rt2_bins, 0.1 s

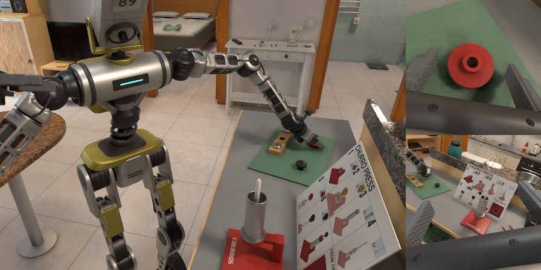R 253 -263 513, 43 90 -11, 83 -34 43, 110. L 315 759 30, 22 73 -65, 96 -28 0, 88. Base. Camera 946 -384 737, -68 54 -49, 62 79 0

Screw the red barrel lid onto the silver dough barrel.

0 128 128 128 128 128 128 0 128 128 128 128 128 128 51 128 128 128
